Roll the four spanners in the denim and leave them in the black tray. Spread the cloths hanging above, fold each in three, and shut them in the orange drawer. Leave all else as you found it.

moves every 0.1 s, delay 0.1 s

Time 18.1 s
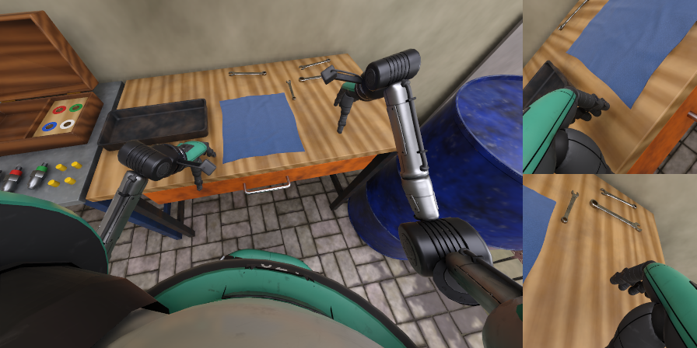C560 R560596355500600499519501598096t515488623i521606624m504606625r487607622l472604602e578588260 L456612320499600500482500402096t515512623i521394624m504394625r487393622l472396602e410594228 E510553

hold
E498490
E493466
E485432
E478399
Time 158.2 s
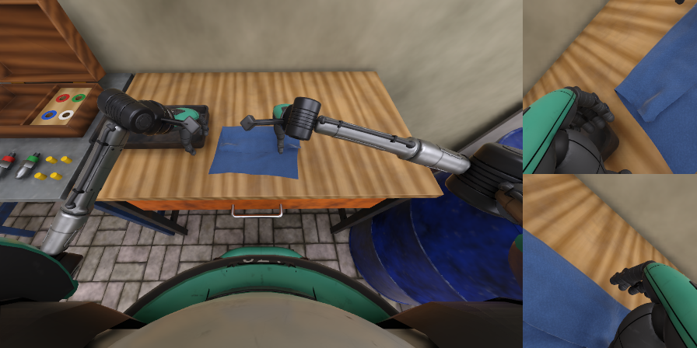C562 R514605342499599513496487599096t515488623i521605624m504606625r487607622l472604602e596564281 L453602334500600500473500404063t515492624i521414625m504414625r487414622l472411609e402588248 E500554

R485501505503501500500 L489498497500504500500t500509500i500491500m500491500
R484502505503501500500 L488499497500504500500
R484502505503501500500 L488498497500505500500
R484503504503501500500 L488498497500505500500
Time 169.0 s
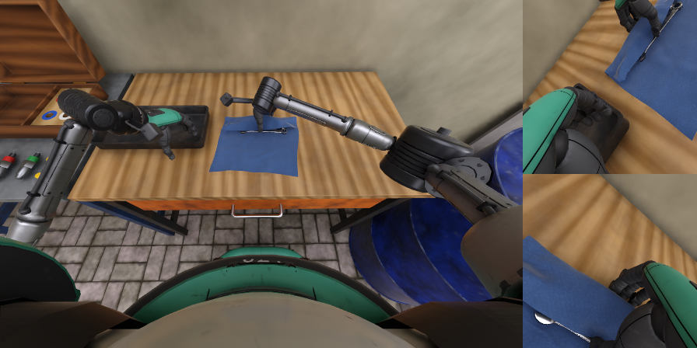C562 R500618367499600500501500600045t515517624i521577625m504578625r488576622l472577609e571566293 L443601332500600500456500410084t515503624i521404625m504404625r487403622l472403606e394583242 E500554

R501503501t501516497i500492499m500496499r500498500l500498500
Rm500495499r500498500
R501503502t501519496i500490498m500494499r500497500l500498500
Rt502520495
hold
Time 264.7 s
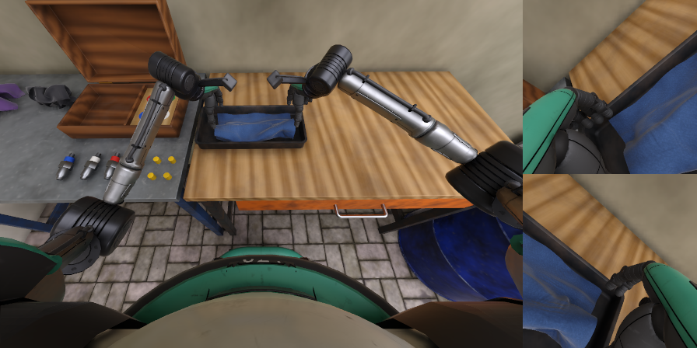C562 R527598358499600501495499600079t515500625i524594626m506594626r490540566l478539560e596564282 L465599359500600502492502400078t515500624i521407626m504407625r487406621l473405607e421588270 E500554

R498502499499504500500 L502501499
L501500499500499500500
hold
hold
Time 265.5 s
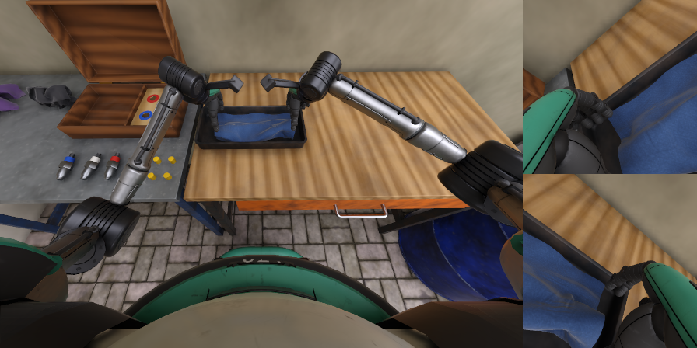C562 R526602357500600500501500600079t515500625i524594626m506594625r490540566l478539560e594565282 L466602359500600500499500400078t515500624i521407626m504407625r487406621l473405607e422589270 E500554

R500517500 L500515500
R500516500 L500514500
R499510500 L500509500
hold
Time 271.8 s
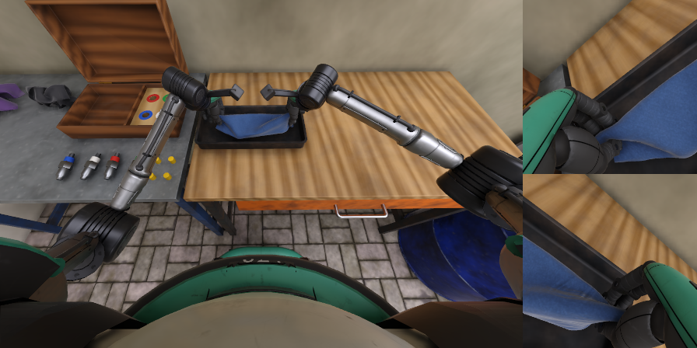C562 R526605356500600500501500600000t519540623i524555625m506551625r490543556l478542551e594566281 L466605357500600500499500400000t518455622i525441626m504447624r487449622l472447609e422590268 E500554

R500487493 L500486494
R500490495 L500490495
Li491520492m500508497
hold
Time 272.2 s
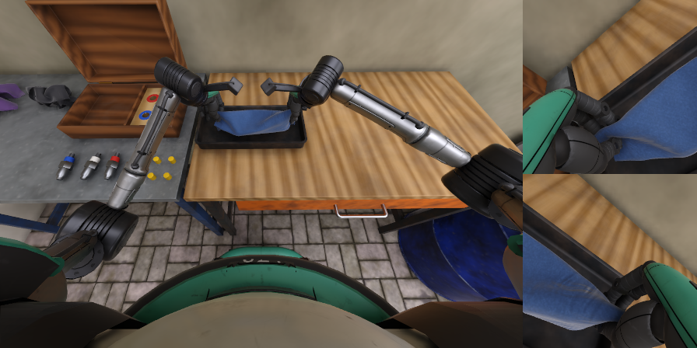C562 R526601354500600500501500600000t519540623i524555625m506551625r490543556l478542551e595565281 L466600355500600500499500400000t519454622i528442626m505448624r487451622l472449609e422590268 E500554

R500499500
Lt503477487i501524490r500501500l500501500
Lm501507496
Li503525490
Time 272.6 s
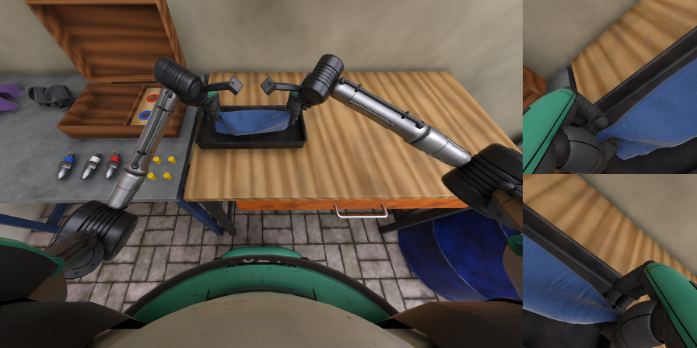C562 R526601354500600500501500600000t519540623i524555625m506551625r490543556l478542551e595565281 L466600355500600500499500400000t516453621i517439627m504449624r487451622l472449609e422590268 E500554

hold
hold
hold
hold
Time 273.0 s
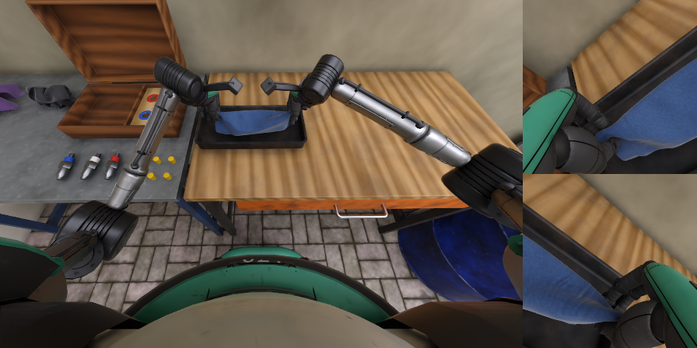C562 R526601354500600500501500600000t519540623i524555625m506551625r490543556l478542551e595565281 L466600355500600500499500400000t516453621i517439627m504449624r487452622l472450609e422590268 E500554

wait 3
R499500503501500500500 L499499503501500500500
R498501508503500500500 L498499507503500500500
R498503511505500500500 L497499511505500500500
R498505512506500500500 L496499512505500500500
R497507511507500500500 L497500510506500500500
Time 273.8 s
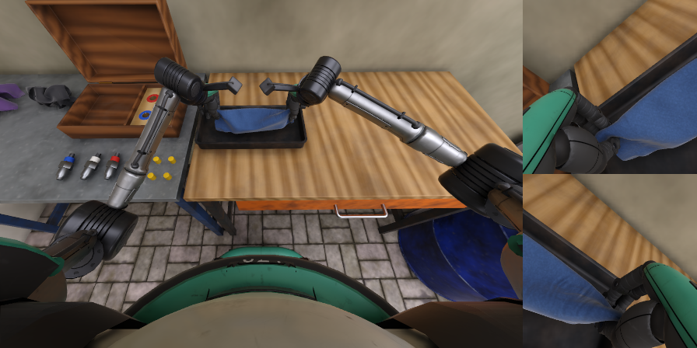C562 R525602357500600504501496600000t519540623i524555625m506551625r490543556l478542551e594566281 L465600358500600504499504400000t516453621i517439627m504449624r487452622l472450609e421590268 E500554

R497508509507500500500i496485493 L497500507507500500500
R498509503507500500500 L498502502508500499500
R498511497507500500500 L498502497507500499500
R498513491506500500500 L498505492506500500500
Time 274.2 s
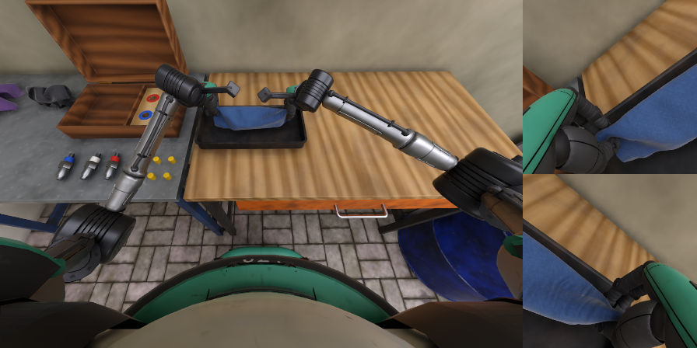C562 R524605361500599513501487599000t519540623i524555625m506551625r490543556l478542551e593568280 L464600362500599513499513401000t517453621i517439627m504449624r487452622l472450609e420590266 E500554

R499514488506500500500 L498508488506500500500
R500514488506500500500e507505490 L499511487506500500500
R499514488506499500500 L499512489506500500500
R500511492 L499512494504500500500
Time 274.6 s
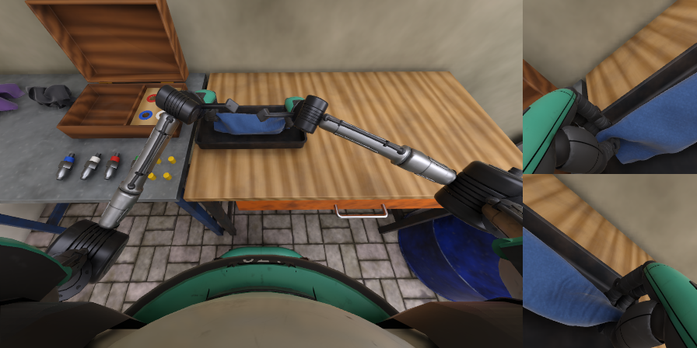C562 R524611358500598522501478598000t519540623i524555625m506551625r490543556l478542551e595571276 L463604358500598521499522402000t517453621i517439627m504449624r487452622l472450609e417593258 E500554

R500509496502500500500 L500513499502500500500
R500506500 L500512504
R500505501 L500512507
R500503501 L500509508
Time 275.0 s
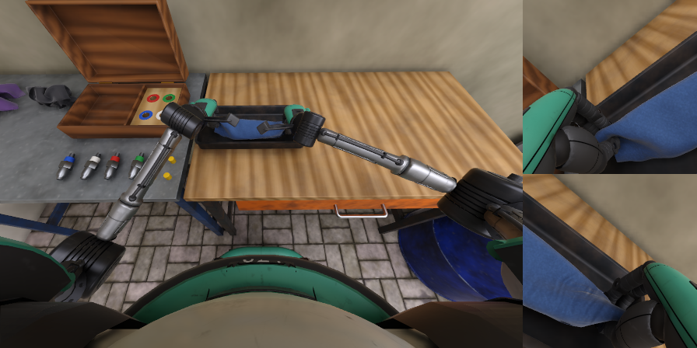C562 R524615356500597526501474597000t519540623i524556625m506551625r490543556l478542551e596572274 L463609358500597525499525403000t517452621i517439627m504449624r487452622l472450609e416594254 E500554

R500501501 L500506507
L500503504
hold
hold
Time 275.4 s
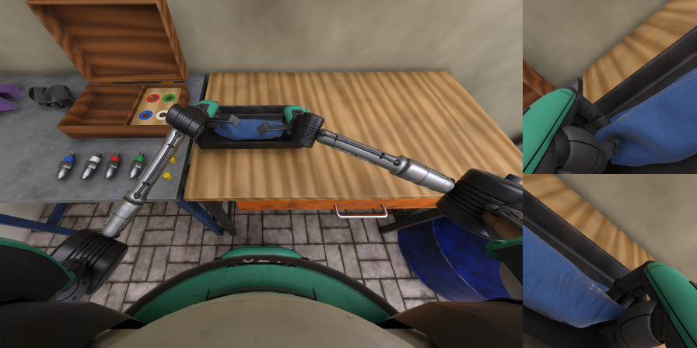C562 R524616356500597526501474597000t519540623i524556625m506551625r490543556l478542551e596573274 L463612360500597525499525403000t517452621i517439627m504449624r487452622l472450609e417594255 E500554

hold
R500501500t500526487i497487494m499487492r500500501l501499501 L500500500t502481490i503522492m501504498r500498500l500498500
Rt498509495i499498498m500500497r500499504l500500503 Lt500498498i503510496m500495500r499489501l499492501
Rt497490500i500511500m500515500r501498509l501498506 Lt498518503i503494499m500488500r500484501l499482501
Rt496482501i500515500m500519500r500499506 Lt497525503i502489499m500484501r500483500l500481500
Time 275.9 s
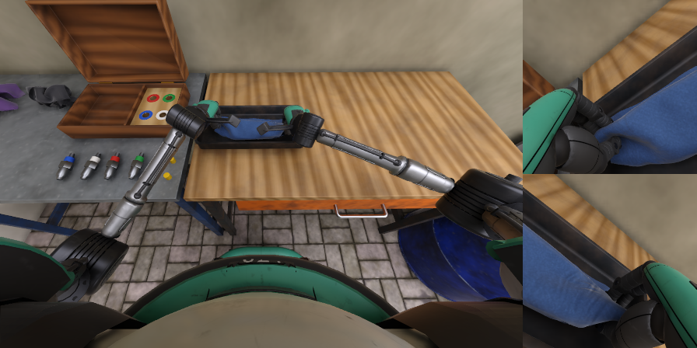C562 R524616356500597526501474597000t519540622i524557625m506553624r490542559l478541553e596573274 L463612361500597525499525403000t518454621i520439626m504446624r487445622l472444610e417595255 E500554

Rt496479502i500515501m500519501r500500502 Lt497525503i501487499m500484501r501490499l501489499
Rt498489501i500507500m500509500r500500502l500500502 Lt499512501m500486501r500492499l501493499
Ri500501500m500502500 Lt500503500i500499500m500494500
Rl500500502 Lr500497500
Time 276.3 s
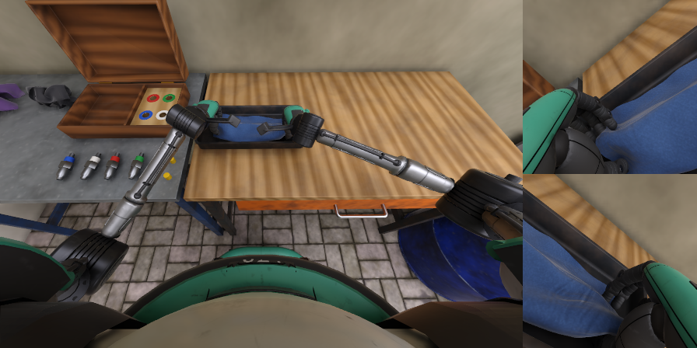C562 R524616356500597526501474597035t515522624i524572625m506573625r490541564l478540557e596573274 L463612361500597525499525403037t515479624i521427625m504427625r487430621l472428609e417595255 E500554

R500497500t500494500i500504500m500504500r500499501 L500497500t500504500i500497500m500496500r500494500l500494500
R501493500t500493500r500499501 L499493500i500496500m500497500
R502488501t500495500m500503500l501499501 L498488501501500500500
R502484502t500499500 L498485502
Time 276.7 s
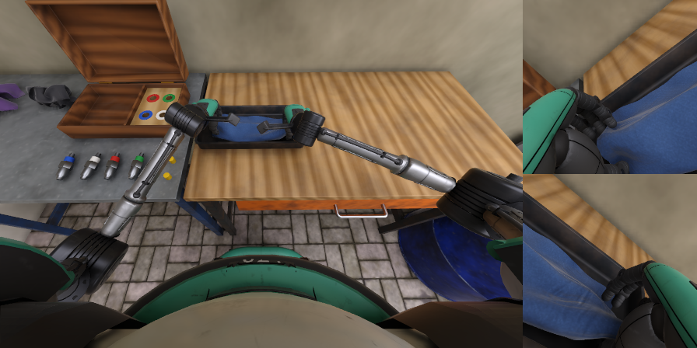C562 R524614356500597526501474597044t515517624i524575625m506576625r490540566l478540559e596572274 L463610361500597526499526403043t515482624i521424625m504424625r487424621l472422609e417594256 E500554

R501481503t500496500i500506500m500505500 L499483503t500505500i500495500m500496500r500495500l500495500
R501480505499500500500t500490500i500511500m500511500 L500483505499499500500t500510500i500490500m500490500r500490500l500490500
R500479509t500489500i500512500m500512500 L501483507t500512500i500488500m500488500r500488500l501491500
R499480512498500500500 L502483510498500500500e502493517
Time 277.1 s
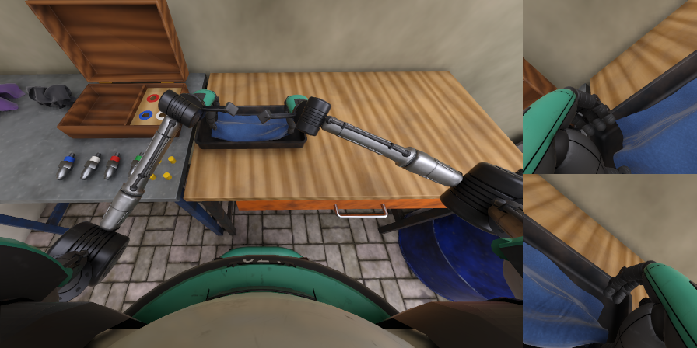C562 R524607358500597525501475597060t514509624i524584625m506584625r490540566l479539560e597570276 L462604362500597526499526403058t514489625i521417625m504417625r487416621l472413610e417593259 E500554

R499482515 L503484512l500497499
R499483518498500500500 L503485514498500500500
R499484519e492490514 L504487515498500500500
R498486520499500500500 L505489516
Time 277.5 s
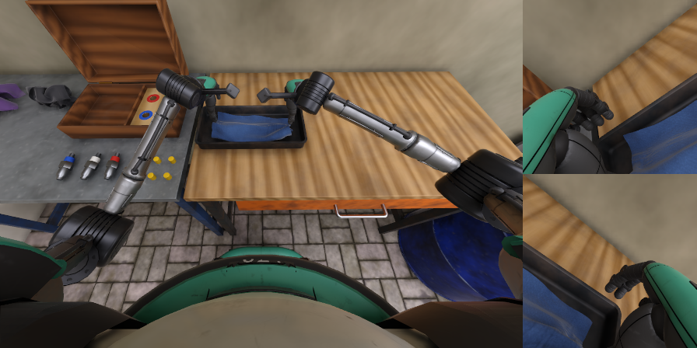C562 R524599365500597523501477597070t514504624i524589625m506589625r490540566l479539560e594568280 L464597367500597523499523403070t514495624i521411625m504411625r487410621l473410609e419590266 E500554

R498490519499500500500 L505491514499500500500
R498492516499500500500 L504493512
R499494510 L502496508
L502498503500500500500
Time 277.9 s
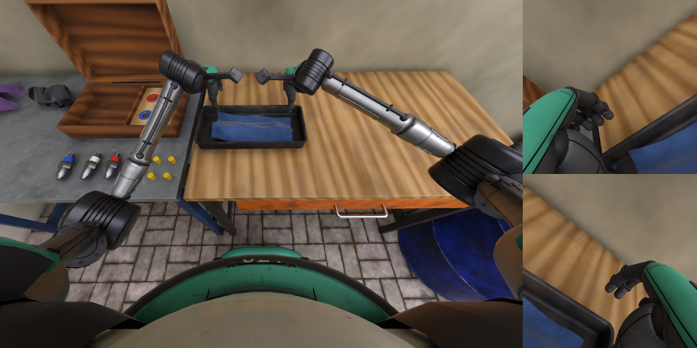C562 R523595372500598521501479598070t514504624i524589625m506589625r490540566l479539560e590564285 L466594373500598521499521402070t514495624i521411625m504411625r487410621l472410609e423588272 E500554

R500499501
hold
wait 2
L499500500
L499500500
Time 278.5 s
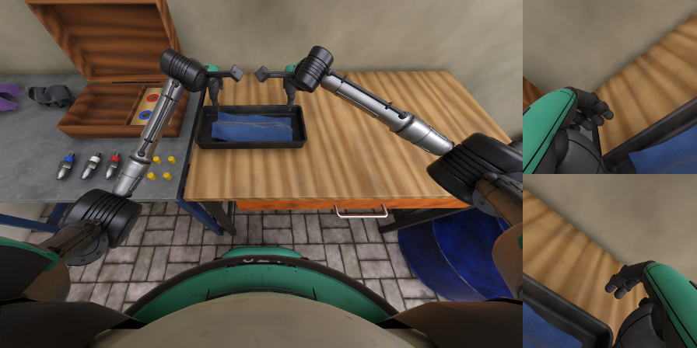C562 R523595373500598521501479598070t514504624i524589625m506589625r490540566l479539560e590564286 L466594373500598521499521402070t514495624i521411625m504411625r487410621l472410609e424587273 E500554

hold
hold
R499501504502500500500t501496500i500504500m500504500 L500502505502500500500t501506500i500494500m500495500r500495500l500494498
R498504509504500500500t501493500i500507500m500507500 L501505511504500500500t501507500i500493500m500493500r500493500l500493497
R497509513507500500500 L502510516507500500500t500506500
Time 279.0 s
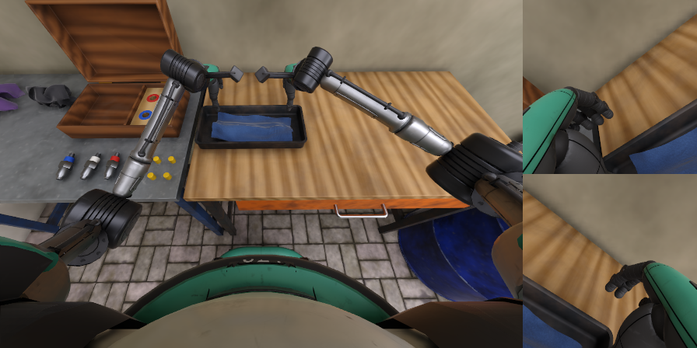C562 R523595374500597523501477597075t515502624i524592625m507592625r490540566l479539560e589564286 L466594375500597523499523403076t515499625i521407626m504408625r487407621l473407608e424587273 E500554

R497513516509500500500 L502513519509500500500
R497518515510500500500 L501517518510501500500
R498520511510500500500 L501520514510501500500
R498522505509500500500 L501523507509500500500
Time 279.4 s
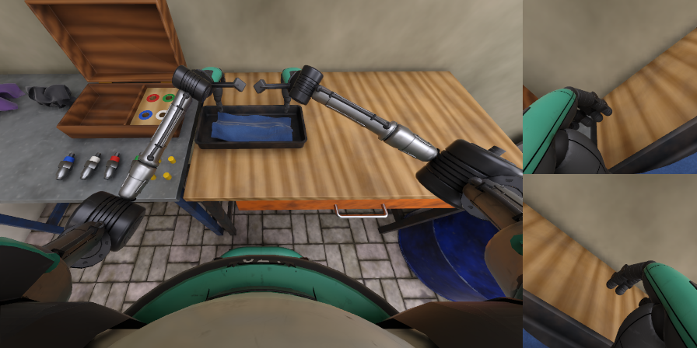C562 R522601380501594535501465594084t515498624i524596625m507596625r490540566l479539560e587567285 L466600383500594535499535406084t515503624i521404625m504404625r487403621l473406607e425588272 E500554

R499523501507500500500e498509494 L501523502507500500500
R500520500 L500520499
R501514500 L500515499
R500509500 L500508500
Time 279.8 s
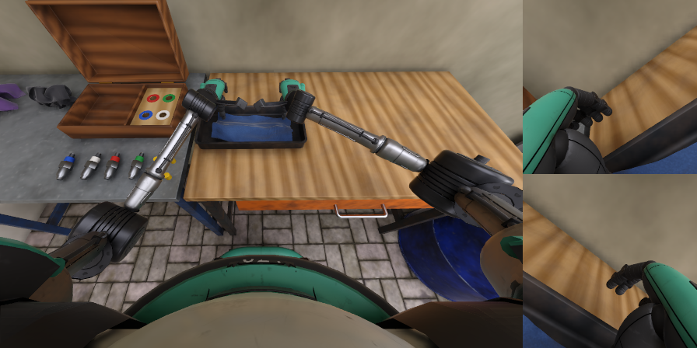C562 R522610382501591542501458591084t515498624i524596625m507596625r490540566l479539560e586571283 L466609384500591542498542409084t515503624i521404625m504404625r487403621l473406607e426591268 E500554

hold
hold
R500499499
hold
hold
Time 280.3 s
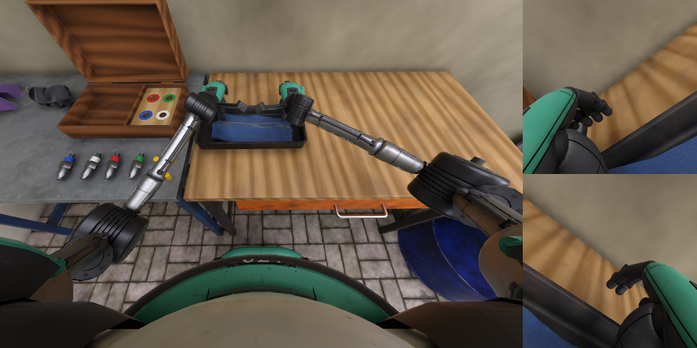C562 R522612382501591542501458591084t515498624i524596625m507596625r490540566l479539560e585572283 L467611384500591542499542409084t515503624i521404625m504404625r487403621l473406607e426592268 E500554

L500500500
R500500500
R500501500 L500501500
hold
L500501499
hold
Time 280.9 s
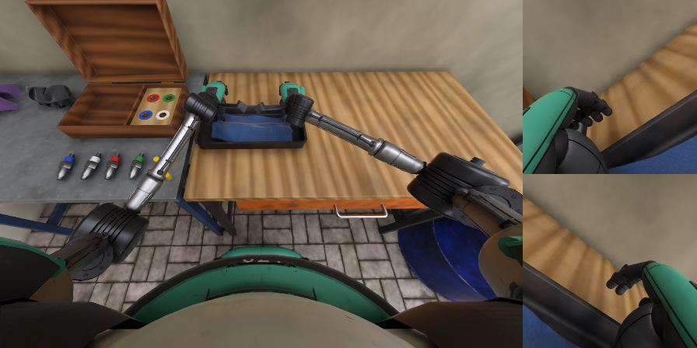C562 R522612382501591542501458591084t515498624i524596625m507596625r490540566l479539560e585572283 L466611384500591542499542409084t515503624i521404625m504404625r487403621l473406607e426592268 E500554

hold
R500500500
hold
R500501500 L500500500
R500502499 L500502500
R500503499 L500503500
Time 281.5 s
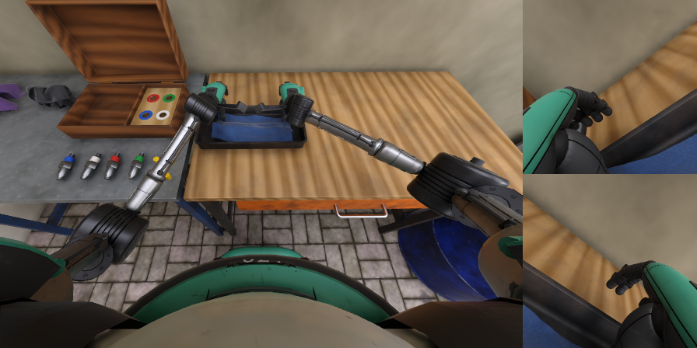C562 R522612382501591542501458591084t515498624i524596625m507596625r490540566l479539560e585572283 L466611384500591542499542409084t515503624i521404625m504404625r487403621l473406607e426592267 E500554

R500504500 L500504500
R500504500 L500504500
hold
R500503501 L500503501
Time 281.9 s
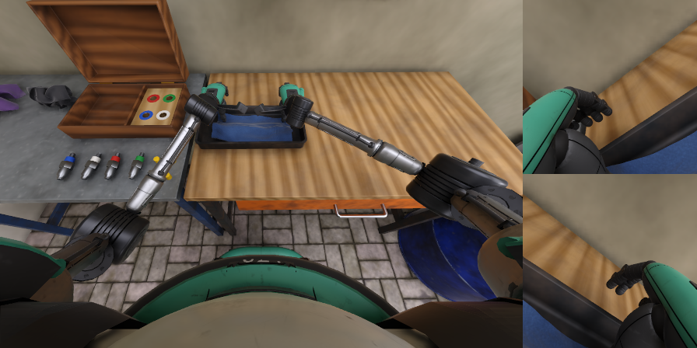C561 R522613382501591542501458591082t515499624i524596625m507596625r490540566l479539560e585573283 L467612385501591542499542409083t514502625i521404625m504404625r487403621l473406607e426592268 E500554

Rt500498500 Lt501501500
R500502501t500497500 L500502500
hold
R500502502 L500502502
R501502504 L500502504t502501499
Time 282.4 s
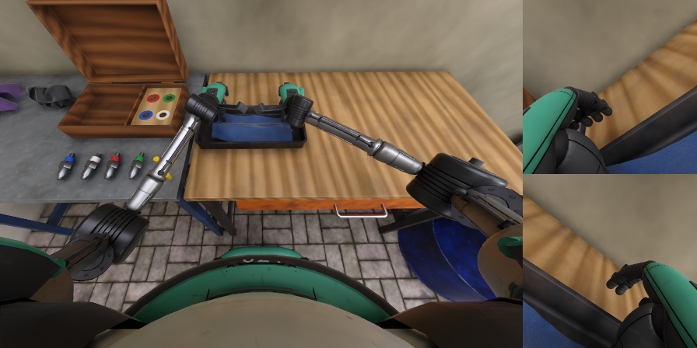C562 R522613382501591542501458591083t515498624i524596625m507596625r490540566l479539560e585573283 L467612384500591542498542409083t514502625i521404625m504404625r487403621l473406607e426592268 E500554

R501502507 L500502506
R500502508 L500502507
R500502508 L500502508t501501500
R500502508 L500502507
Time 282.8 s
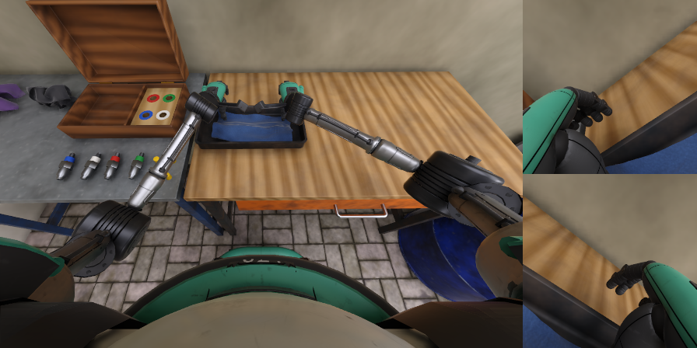C562 R521613384500591541501459591085t515496624i524596625m507596625r490540566l479539560e584572284 L467612387500591542498542409084t516503624i521404625m504404625r487403621l473406607e427591269 E500554

R501502508t501500501 L500502507t500501500
R500502508 L500502507
R500502509 L500502507
R500502509 L500502507t499500501
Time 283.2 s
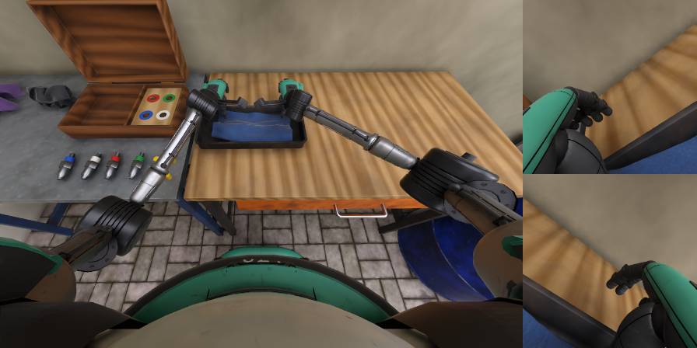C562 R521613387500591541501459591085t515496625i524596625m507596625r490540566l479539560e582572285 L467612389500591541499541409085t516504624i521404625m504404625r487403621l473405607e428590271 E500554

R501502507t501501500 L500502506
Lt499499501
Rt500502500
Rt500502500 L499503501
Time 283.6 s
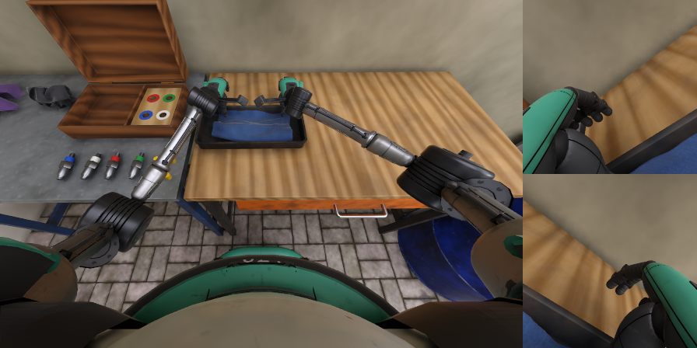C562 R522613390501591542501458591085t515496625i524596625m507596625r490540566l479539560e580571286 L467612391501591541499541409084t515503625i521404625m504404625r487403621l473405607e429590273 E500554

Lt500499500
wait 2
Rt500500499
R500501500 L499501500t500500499
R500495498501500500500 L499496498501499500500
R500489495 L499491495
R500489491 L500490492
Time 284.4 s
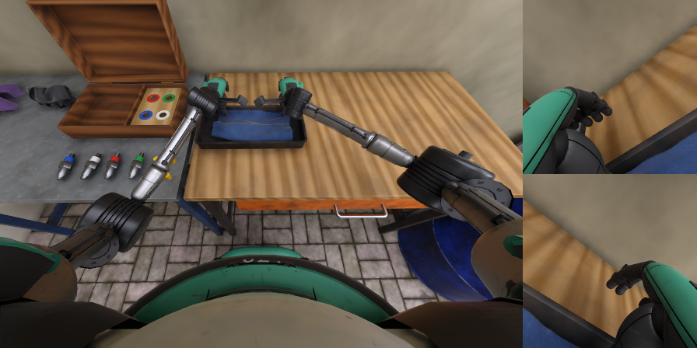C562 R522612389501591542501458591083t515498624i524596625m507596625r490540566l479539560e581572285 L467611390500591542499542409083t515502624i521404625m504404625r487403621l473405607e429590272 E500554

R500494488 L500494489501500500500
R500499486 L500499487
R500502486 L500502487
R500507489 L500507490
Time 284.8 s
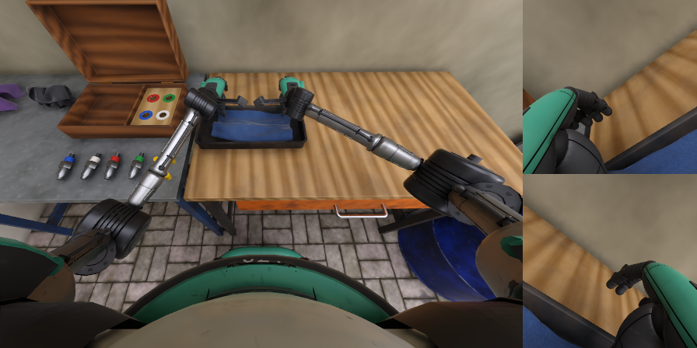C562 R522609384501590543501457590083t515498624i524596625m507596625r490540566l479539560e584572284 L466609386500590543499543410084t515502624i521404625m504404625r487403621l473405607e427591269 E500554

R499511493 L500510494
R500508497 L499508497
R500504499 L500503499
hold
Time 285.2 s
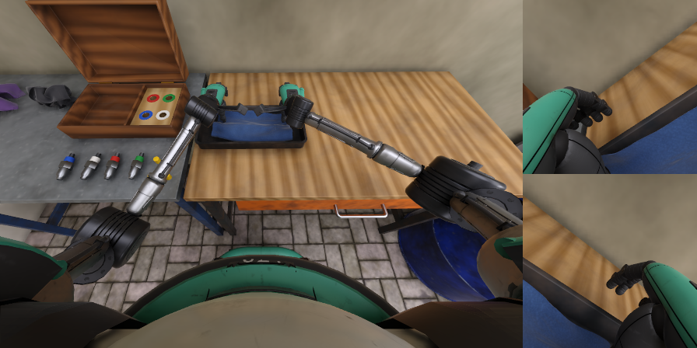C562 R522612381501590543501457590083t515498624i524596625m507596625r490540566l479539560e585574282 L466612383500590543499543410083t515502624i521404625m504404625r487403621l473405607e426593266 E500554

Rt499499500
Rt499499501 Lt500501501
L500501500t500502501
R500501500 L500502500
R500502500t499498500
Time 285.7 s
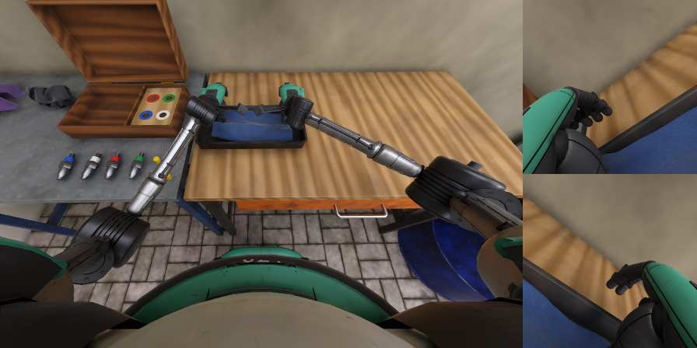C562 R522612381501591542501458591083t515498625i524596625m507596625r490540566l479539560e585574282 L466612383500590543499543410082t515501625i521404625m504404625r487403621l473405607e427593266 E500554

hold
Rt499497499 Lt501503499
R500502501 L500501501t501504499
R500502504 L500501504
R500502507t500497499 L500502507t500504499
R501502509 L500502508
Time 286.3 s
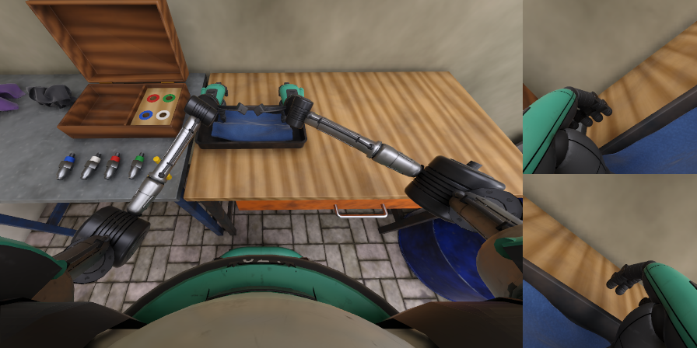C562 R521612382500591542501458591084t515497624i524596625m507596625r490540566l479539560e584574282 L466612384500591542499542409084t515503625i521404625m504404625r487403621l473405607e427593267 E500554

R501502510t500499500 L500502508
R501502510501500500500 L500502508
R500502510 L500502509t501498500
R500502510t500501500 L500502509
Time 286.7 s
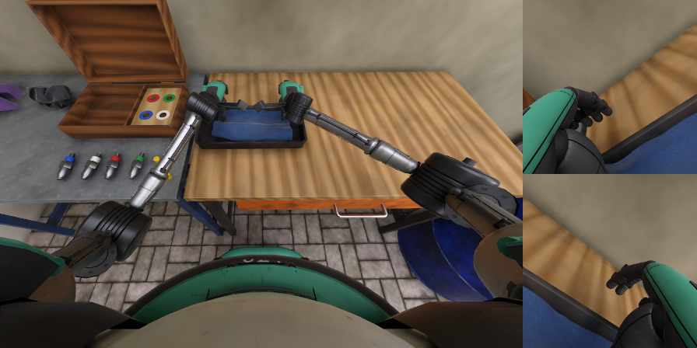C562 R521612385500591542501458591086t514495624i524596625m507596625r490540566l479539560e583573284 L466612387500591542499542409087t515506624i521404625m504404625r487403621l473404607e428592269 E500554

R501502510t501502500 L500502509t501498500
R501502509 L500501509t501498500
R500501509t501502500 L500501508
R500501506 L500501505
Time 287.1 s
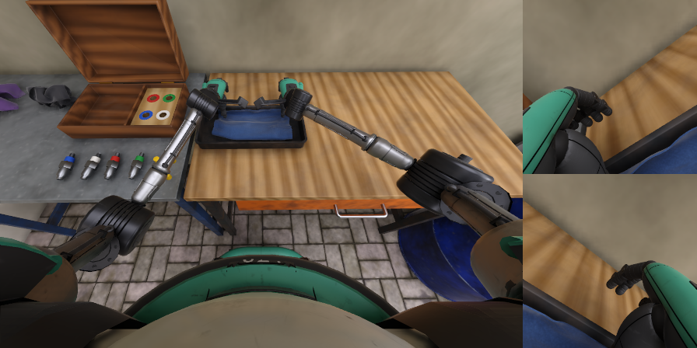C562 R522613389500591542501458591085t515496624i524596625m507596625r490540566l479539560e581573285 L466612390500591542499542409085t515504624i521404625m504404625r487403621l473404607e429590272 E500554

Rt500501501
Rt500501501
Lt500499501
hold
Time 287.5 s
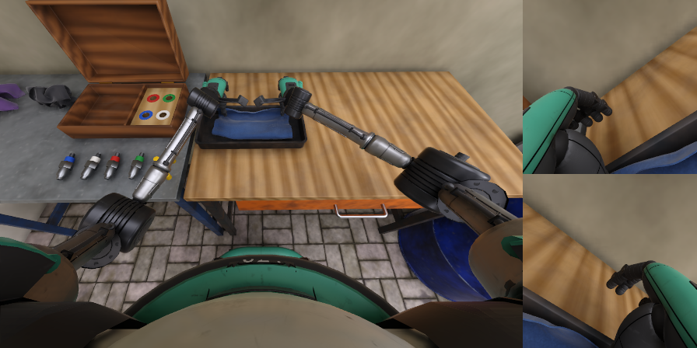C562 R521612390500591542501458591084t515497625i524596625m507596625r490540566l479539560e580572286 L466612391500591542499542409084t515503624i521404625m504404625r487403621l473404607e430590272 E500554

L500501500
R501502498t499501500 L500501498
R501502495 L500501495
R501502493 L500501493
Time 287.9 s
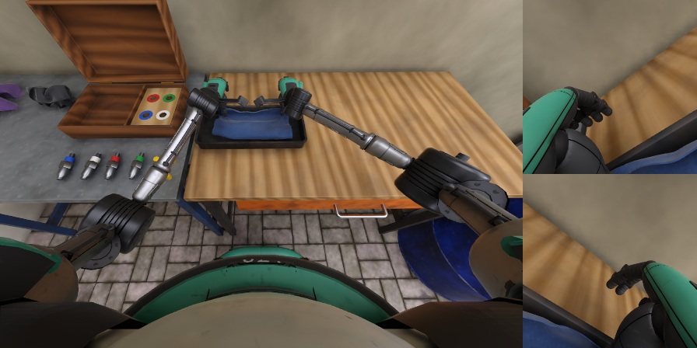C562 R522613389500590543501457590082t516499625i524596625m507596625r490540566l479539560e580573285 L466612391500591542499542409082t515501625i521404625m504404625r487403621l473404607e429590272 E500554

R500502492 L500501492t500501500
R500502492t499498499 L500501492
R500502492 L500501492t500503499
R501501492t500496499 L499502492
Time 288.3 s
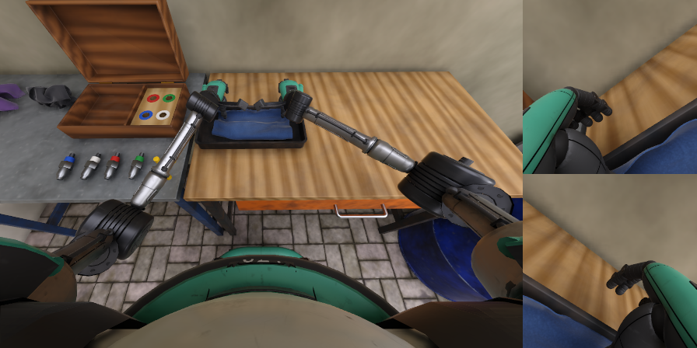C562 R521613386500590543501457590081t515500625i524596625m507596625r490540566l479539560e582573284 L467612387500590543499543410081t515500625i521404625m504404625r487403621l473404607e428591269 E500554

R500501492 L500502493
R500502495t500496499 L500501495t499504499
Rt500496499 Lt499505499
Rt501496500
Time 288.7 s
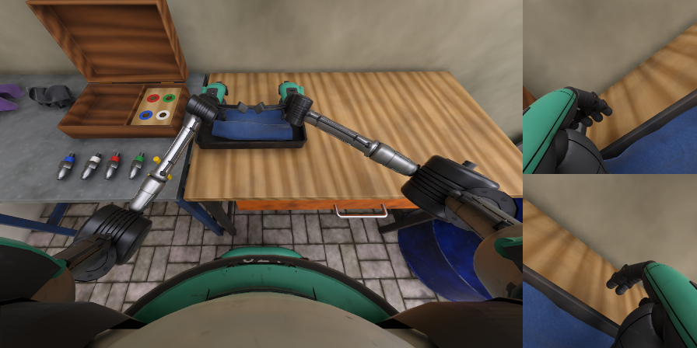C562 R522613384500590543501457590082t515499624i524596625m507596625r490540566l479539560e583574282 L466612385500590543499543410083t515501624i521404625m504404625r487403621l473404607e427593267 E500554

Rt501495500 Lt500504500
hold
R500502502 L500502503
R500502506 L500502507
R500502508 L500502509
R500502509 L500502510
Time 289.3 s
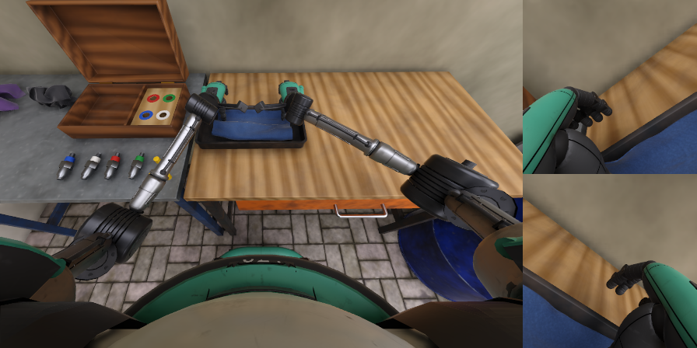C561 R522612385500591543501457590086t515495624i524596625m507596625r490540566l479539560e583574283 L466612386500591542499542409086t514505624i521404625m504404625r487403621l473404607e428592268 E500554

R500502509 L500502510t501499500
R500502509t500501500 L500502509
R501502508t501502500 L500502508t501498500
R500502506 L500501506t501498500
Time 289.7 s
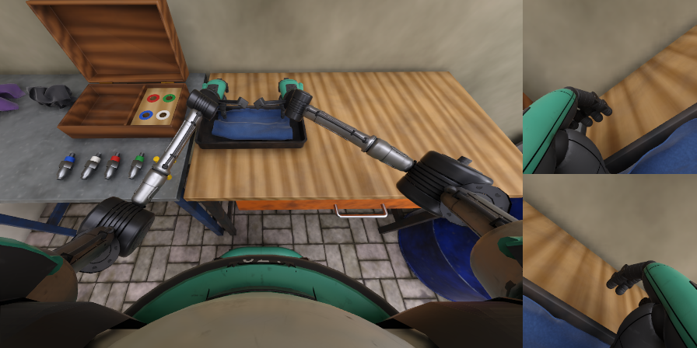C562 R522612388500591542501458591087t515494624i524596625m507596625r490540566l479539560e581573285 L466612389500591542499542409087t514505624i521404625m504404625r487403621l473404607e429591271 E500554

R500501504t500502500 L500501504t501498500
R500501503t500502501 L500501504t501498500
R500501503 L500501504
R500502503t500502501 L500501504
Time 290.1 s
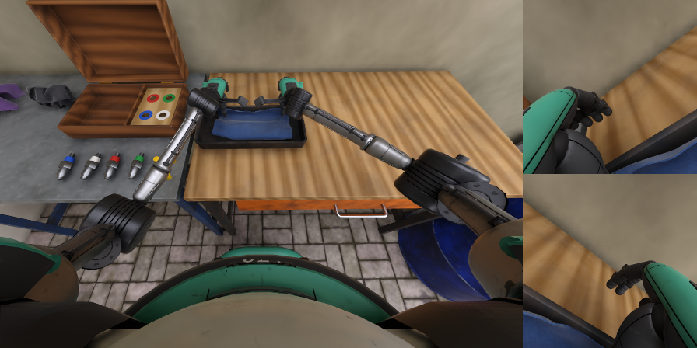C562 R522612390500591542501458591085t515496624i524596625m507596625r490540566l479539560e580573285 L466612391500591542499542409085t515503624i521404625m504404625r487403621l473404607e430590272 E500554

Lt501499501
R501502502 L500501502
Lt500498501
Lt500497501
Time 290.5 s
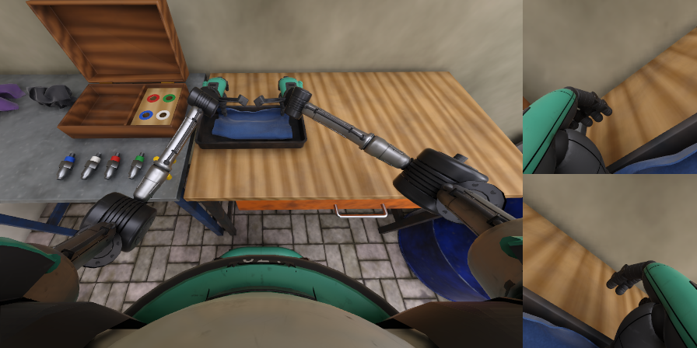C562 R521612390500591542501458591084t515497625i524596625m507596625r490540566l479539560e579573286 L466612392500591542499542409085t515504624i521404625m504404625r487403621l473404607e430590273 E500554

Rt499502500
R501500502 L500500502
R501498502 L500498503
R500496502 L500495503
R500494502 L500494502t500497500
